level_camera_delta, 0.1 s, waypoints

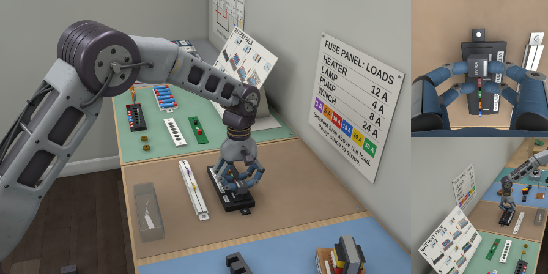R 84 636 798, 2 100 -6, -96 1 -26, 24, tips 18 -22 132, 18 19 131, -18 15 130, -18 -15 130. Base. Camera 681, 0 52 85, 100 1 0

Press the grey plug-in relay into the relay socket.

R500506500501500500484t500502499i500497499m500500500r500500500 B500500499
